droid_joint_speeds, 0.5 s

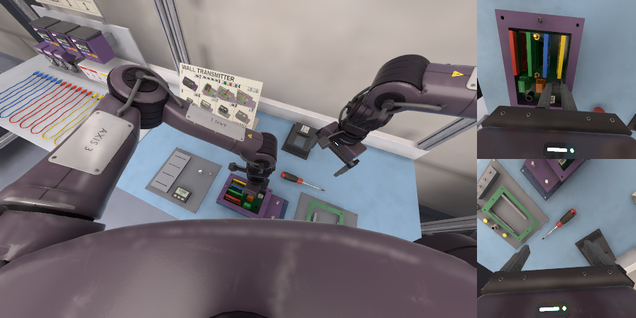R joints 135 62 -140 125 -72 11 -153, 385 -289 233, 0 0 -100, 87 50 0, 110. L joints 89 -4 -118 97 -62 -4 75, 337 -63 69, 0 0 -100, 91 -42 0, 19. Torso joints 868. Base. Head 0 60. Camera 122 -3 696, 49 0 -87, 0 -100 0

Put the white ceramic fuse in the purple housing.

[0.00, 0.00, 0.00, 0.00, 0.00, 0.00, 0.00, 0.00, 0.07, 0.03, 0.08, 0.08, -0.07, 0.04, 0.05, 0.83, 0.000, 0.000, 0.000, 0.000, 0.00, 0.00]
